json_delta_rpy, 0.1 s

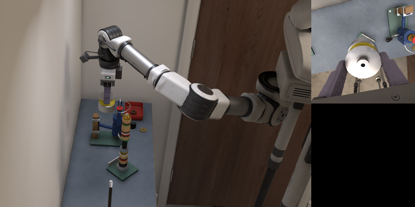R 802 48 342, 0 1 -100, 18 -98 -1, 56. Camera 543 1287 1189, 6 -82 -56, -98 -14 10

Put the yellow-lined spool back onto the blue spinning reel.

{"arm": {"position": {"x": -2.1, "y": -25.1, "z": 3.6}, "grip": 0.42}}
